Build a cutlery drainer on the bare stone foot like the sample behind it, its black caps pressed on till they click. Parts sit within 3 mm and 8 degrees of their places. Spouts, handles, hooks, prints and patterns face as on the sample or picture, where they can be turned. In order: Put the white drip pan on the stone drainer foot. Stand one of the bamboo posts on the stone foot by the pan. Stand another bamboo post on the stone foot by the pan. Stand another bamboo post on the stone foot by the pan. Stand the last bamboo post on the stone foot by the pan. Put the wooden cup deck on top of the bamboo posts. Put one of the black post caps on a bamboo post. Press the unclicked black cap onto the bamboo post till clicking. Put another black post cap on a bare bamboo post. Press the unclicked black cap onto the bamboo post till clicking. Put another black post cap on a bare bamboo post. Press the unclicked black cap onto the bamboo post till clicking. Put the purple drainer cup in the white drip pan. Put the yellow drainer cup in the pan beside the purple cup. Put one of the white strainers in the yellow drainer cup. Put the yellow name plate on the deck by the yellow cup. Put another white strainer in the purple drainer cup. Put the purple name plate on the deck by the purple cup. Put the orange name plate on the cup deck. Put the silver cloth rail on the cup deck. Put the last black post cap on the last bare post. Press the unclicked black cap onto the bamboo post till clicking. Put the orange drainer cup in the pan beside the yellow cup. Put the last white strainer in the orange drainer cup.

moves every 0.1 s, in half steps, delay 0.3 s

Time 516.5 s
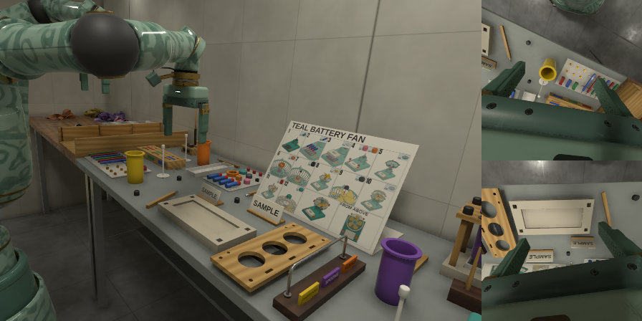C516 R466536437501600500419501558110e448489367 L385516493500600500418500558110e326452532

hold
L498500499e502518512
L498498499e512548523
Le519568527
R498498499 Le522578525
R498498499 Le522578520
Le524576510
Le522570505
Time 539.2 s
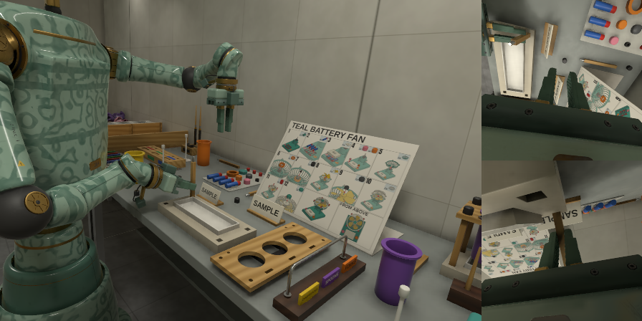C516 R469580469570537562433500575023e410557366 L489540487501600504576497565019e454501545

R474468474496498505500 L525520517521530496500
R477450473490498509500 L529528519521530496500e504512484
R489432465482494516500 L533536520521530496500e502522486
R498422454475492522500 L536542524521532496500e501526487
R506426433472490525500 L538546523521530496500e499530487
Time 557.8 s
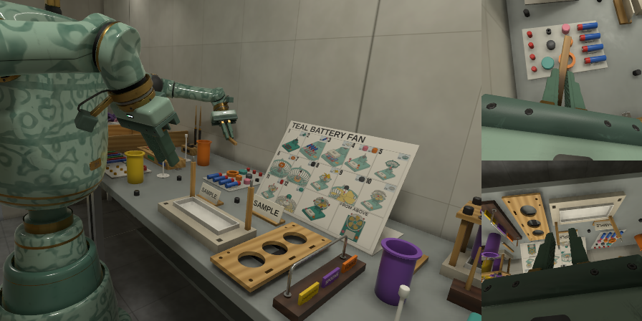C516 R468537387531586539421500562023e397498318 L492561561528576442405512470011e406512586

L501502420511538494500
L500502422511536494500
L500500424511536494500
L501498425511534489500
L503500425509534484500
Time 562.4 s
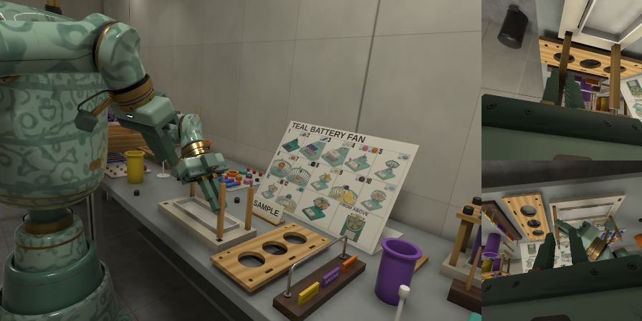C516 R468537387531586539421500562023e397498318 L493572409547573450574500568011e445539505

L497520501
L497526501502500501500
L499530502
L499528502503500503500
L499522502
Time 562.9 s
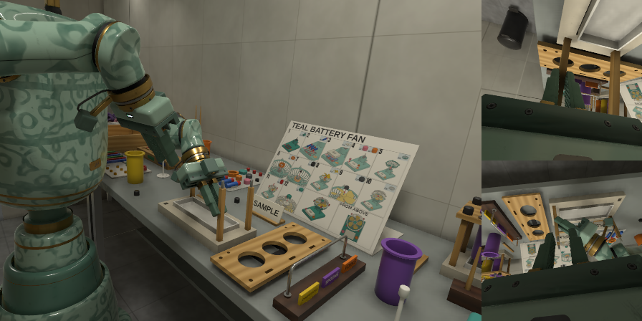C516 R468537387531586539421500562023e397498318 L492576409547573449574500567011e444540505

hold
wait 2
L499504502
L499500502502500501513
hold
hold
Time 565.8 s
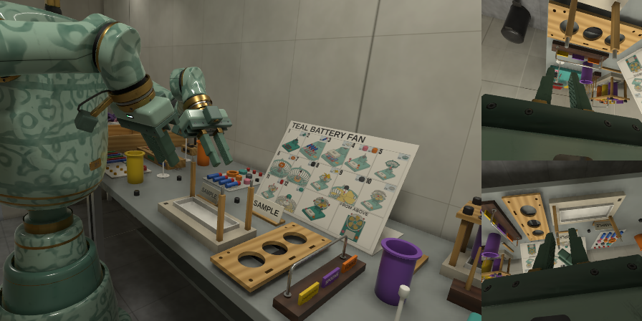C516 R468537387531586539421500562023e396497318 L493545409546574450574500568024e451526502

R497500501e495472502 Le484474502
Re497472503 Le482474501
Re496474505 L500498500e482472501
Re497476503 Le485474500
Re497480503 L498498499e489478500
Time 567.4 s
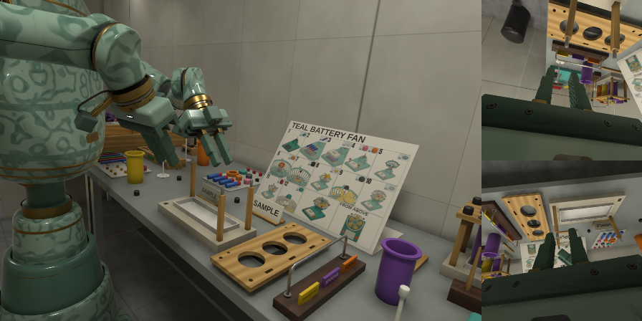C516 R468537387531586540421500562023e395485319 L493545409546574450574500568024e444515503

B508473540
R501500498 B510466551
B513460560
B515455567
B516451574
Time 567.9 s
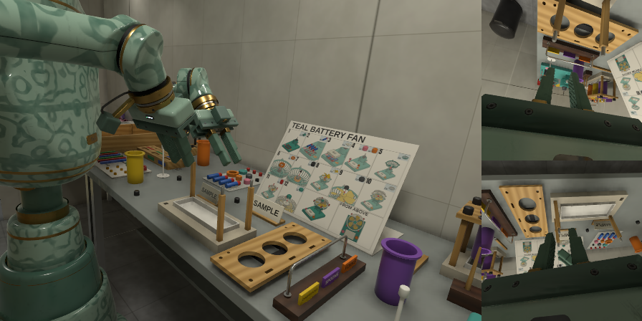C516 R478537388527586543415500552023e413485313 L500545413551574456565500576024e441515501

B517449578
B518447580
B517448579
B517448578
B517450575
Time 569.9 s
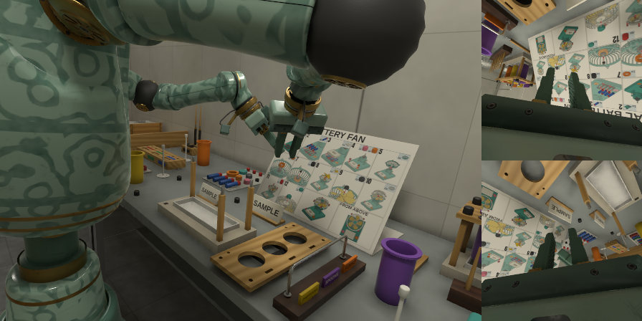C516 R527537416495586550401500489023e522485317 L530545449567574496505500600024e429515483

R514498497492482488500 L475466529
R519500495489476485500 L460458544
R523502492488472482500 L448456556
R527504492486468481500 L440456564
R534508492486468481500 L440468564
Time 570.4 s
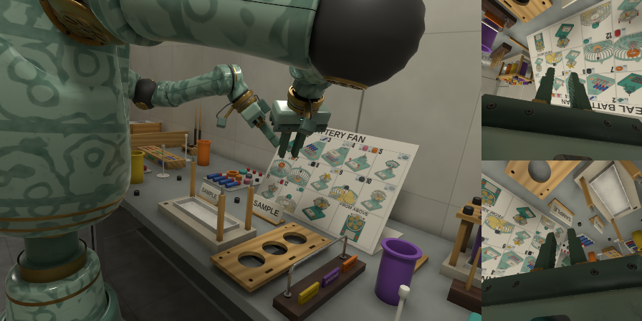C516 R530537415496589545403507477020e523486319 L525538455567574496505500600024e425513489

R538512492487468479500 L447480560
R541514489487470479500 L460494544
R544514488487470479500 L476504527
R550518489487468479500 L488506512
R555520488487468479500
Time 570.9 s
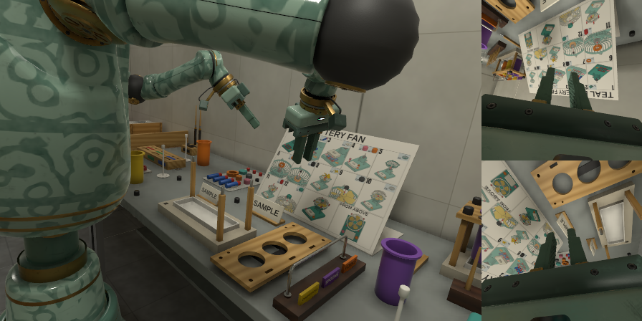C516 R540540413501595532418519447020e525487324 L510531471567574496505500600024e412512502

R557524489486470481500
R559526488486470481500
R564528488489470480500
R566530487489470480500
R569532486487468479500
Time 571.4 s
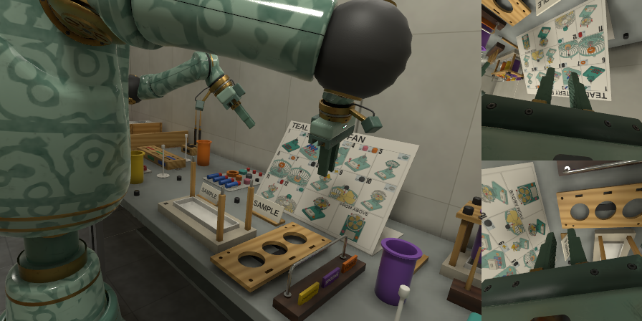C516 R555546410510597521441523423020e527489329 L510532472567574496505500600024e410512502

R568532488487468479500
R566530489488468477500
R561530489488470477500
R558530492487470479500
R556530491487470479500
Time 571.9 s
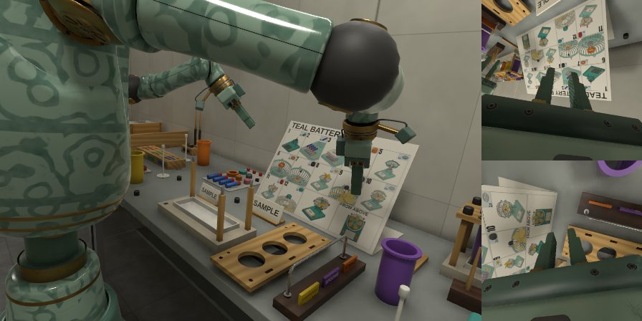C516 R573554406522596515470521407020e527493334 L510532472567574496505500600024e410512502

R553530492487468479500
R549528492490468478500
R546528493490468478500
R544528493487470479500
R542528494487468479500
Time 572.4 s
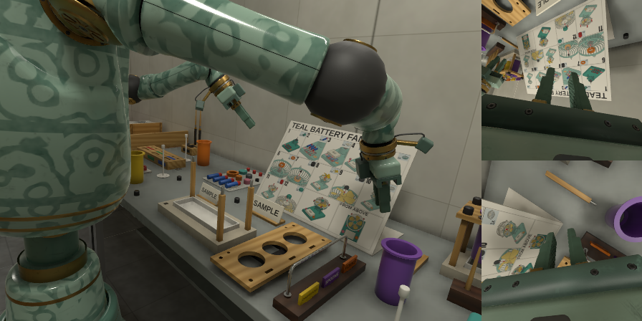C516 R586562404534593511498513401020e527497339 L510532472567574496505500600024e410512502

R541528496489468480500
R536528496489470480500
R534528497488468477500
R531528498490468478500
R529528499489468480500
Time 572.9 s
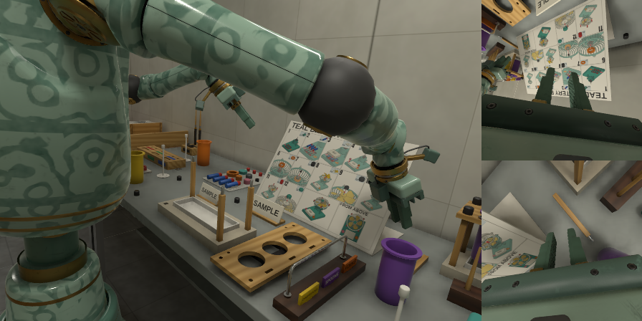C516 R598570402547588512527499404020e527501343 L510532472567574496505500600024e410512502

R527526498489468480500
R525526497487468479500
R520526500489470480500
R517524501490474483500
R513520499493480486500
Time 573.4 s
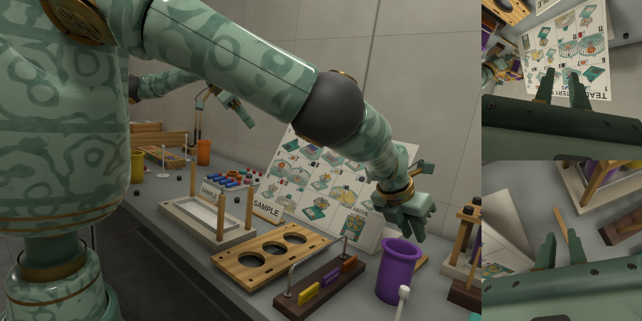C516 R606578402559579518554478419020e525505346 L510532472567574496505500600024e410512502

R506512500495486491500
R503506499
hold
hold
hold
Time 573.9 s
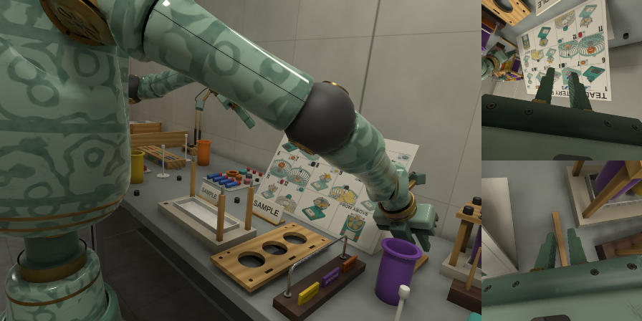C516 R608582402563575522562469428020e524508348 L510532472567574496505500600024e410512502

R498508499501500498500
R498518499
R496532500
R497538501
R498534499
R498522499
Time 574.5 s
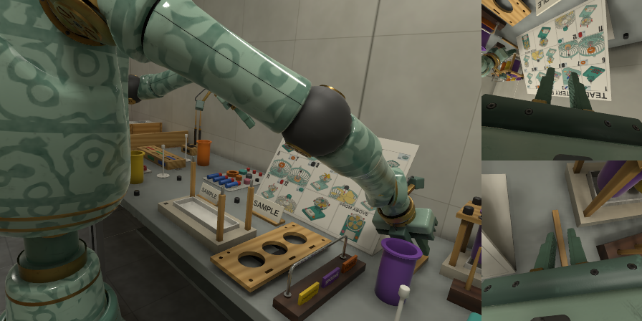C516 R608587402563574522562469428020e523510350 L510532472567574496505500600024e410512502

R498512499
hold
hold
R500498500500500500480
hold
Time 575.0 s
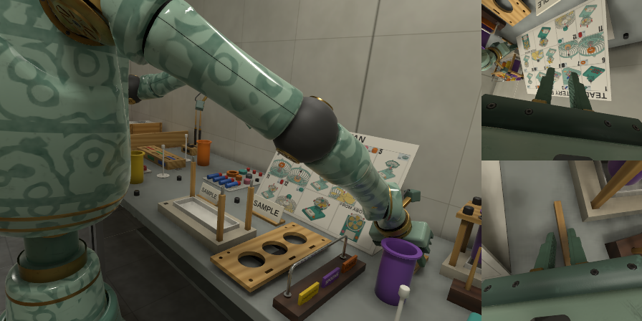C516 R608592402563574522562469428020e522513355 L510532472567574496505500600024e410512502

hold
hold
hold
hold
R500486500
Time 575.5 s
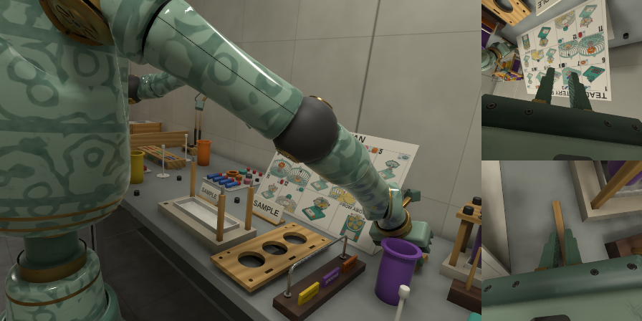C516 R608591401563574522562469428011e522513355 L510532472567574496505500600024e410512502

R498468499499502502500
R496440498502508510500
R491418501505516519500
R481408503506522526500e523440466 L498498499
R469412506506524531500
R455422509506524531500
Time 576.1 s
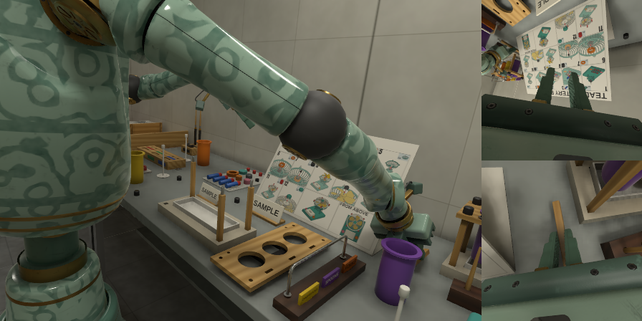C516 R608583401561577521560473425011e525507348 L510532472567574496505500600024e410512502

R443432513505524530500
R429442518505524530500
R418452524506524531500
R408466527506524531500
R398478531506524533500
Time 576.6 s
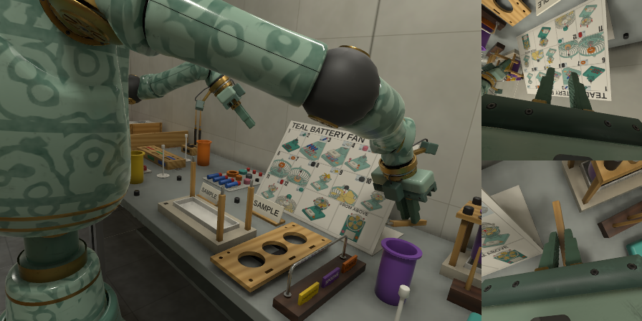C516 R597562404543589515547491412011e528495342 L510532472567574496505500600024e410512502

R391488532506524531500
R386496532505522528500
R384500533505522528500
R383500535505522530500
R382500537505522530500e502496510
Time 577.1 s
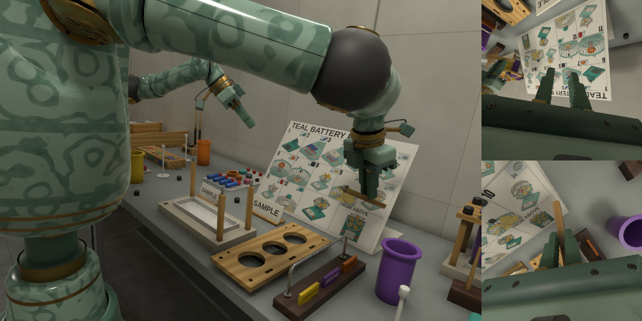C516 R572556412522597514528508404011e529493339 L510532472567574496505500600024e410512502

R385500536505522528500
R383500535507522529500
R385500536507522529500
R385498536505522530500
R385498536505522530500
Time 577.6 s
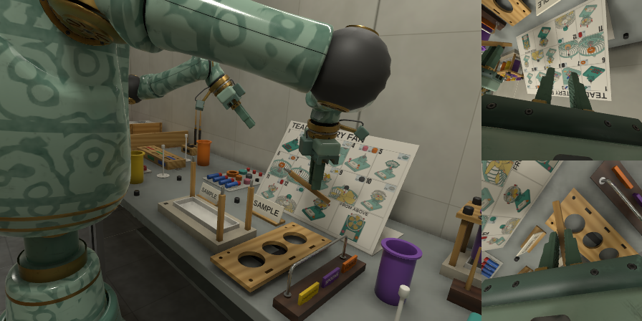C516 R542556421501599517505517402011e529493342 L510532472567574496505500600024e410512502

R384498538507522529500
R387498537506522526500
R387498537506522526500
R387496537505520528500
R389496538505520528500
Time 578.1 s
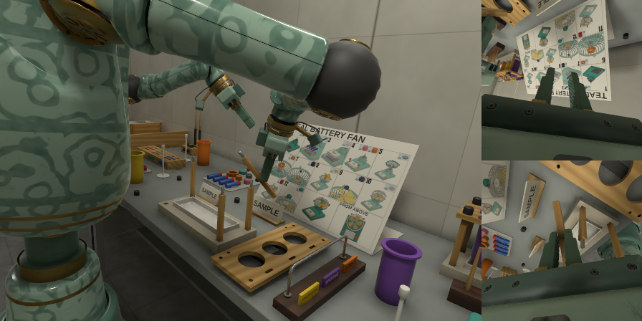C516 R509556433478594526478521405011e528497347 L510532472567574496505500600024e410512502

R392496535506520526500
R392500535507520525500
R389504536507520525500
R392514535506522526500
R401522534506522526500
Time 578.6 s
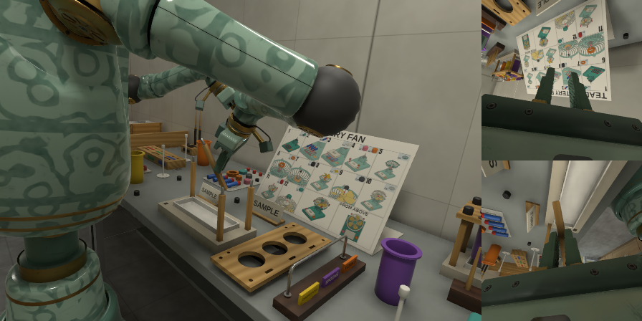C516 R480556443462585536456518412011e526506355 L510532472567574496505500600024e410512502

R413532531507524529500
R431540525507524529500
R452550517507524529500
R471554512507522525500
R486546507506516518500
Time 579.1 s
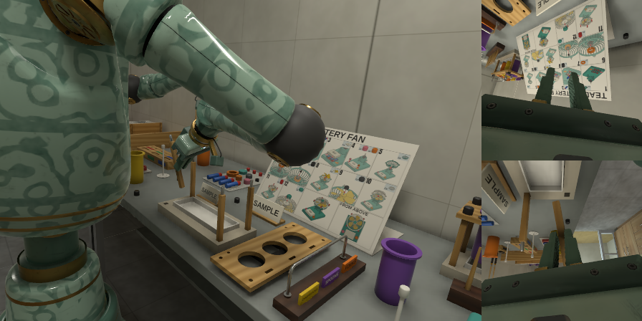C516 R458561451452573548437510423011e516521360 L510532472567574496505500600024e410512502

R495532502504510510500
R501518498
R503508499499502502500
hold
hold
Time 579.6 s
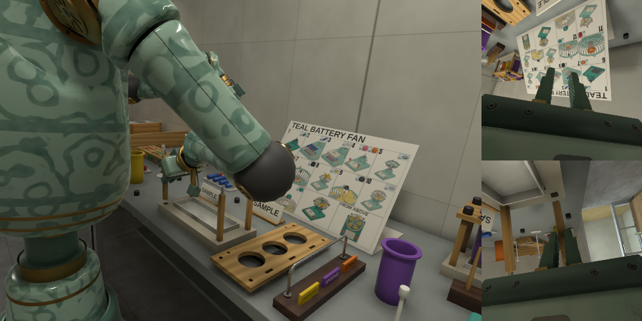C516 R452572453448562559426501433011e509530355 L510532472567574496505500600024e410512502

R501504498501498498500
R501510498501496498500
R501514498
R500514500
R500514500
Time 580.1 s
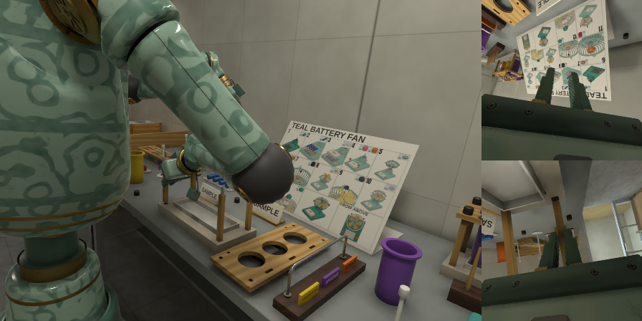C516 R452574453448562558427502432011e509530355 L510532472567574496505500600024e410512502

R500514500
hold
hold
hold
R501516498
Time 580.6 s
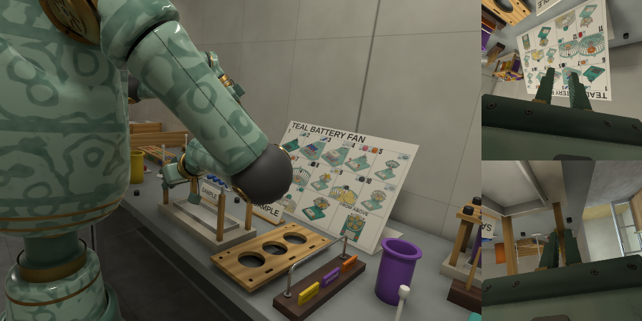C516 R452575453447561559427502432011e508530355 L510532472567574496505500600024e410512502

R501524498
R500528500497500497500
R500526500
R501520498
hold
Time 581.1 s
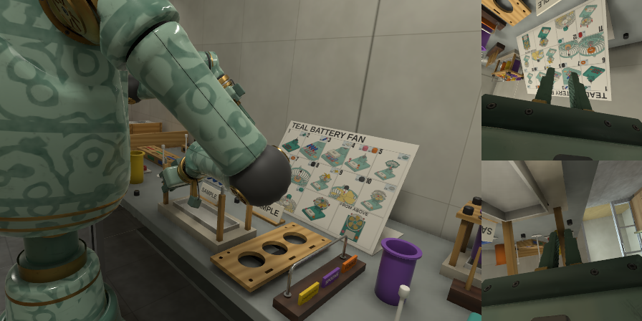C516 R452579454447561558427502432011e508531355 L510532472567574496505500600024e410512502

hold
hold
R501514498498502499500
R501514498500502500500
R501514498500502500500
hold
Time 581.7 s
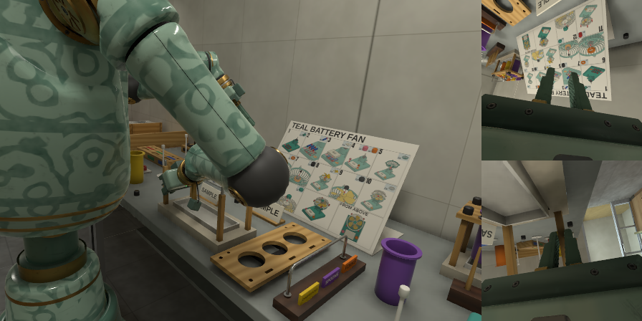C516 R452579454447560560426502432011e507531355 L510532472567574496505500600024e410512502

hold
R501506498499500497500 L495490507
R501502498500500500512 L487480514
R501500498 L475466529
R502498496 L461456542
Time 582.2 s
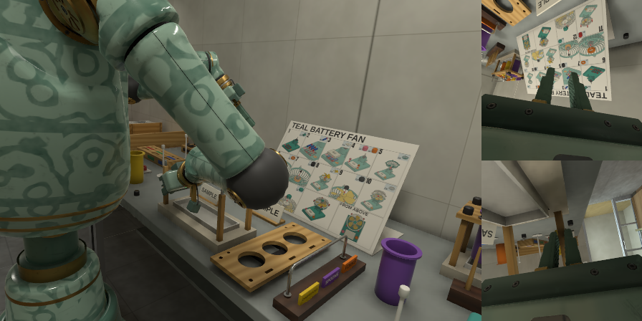C516 R452579453446559561426502433011e507532354 L509531472567574496505500600024e410512503

R506490492499500497500 L448454556
R513480484 L442458565
R521460476495500496500 L442468565
R527442472492500492540 L447480558
R538426471486500487540 L461494542
